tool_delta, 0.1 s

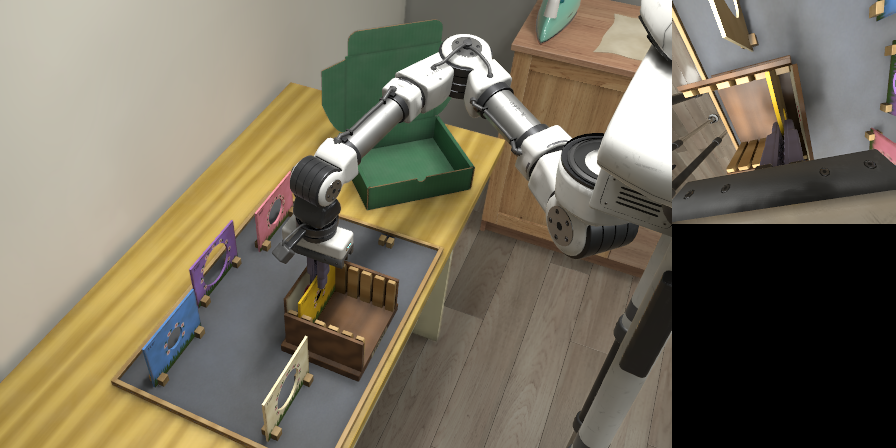R -28 928 833, 0 100 0, -90 0 43, 4. Base. Camera 1052, 0 69 72, 100 0 0

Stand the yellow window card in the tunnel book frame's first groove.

R500500504500500500496
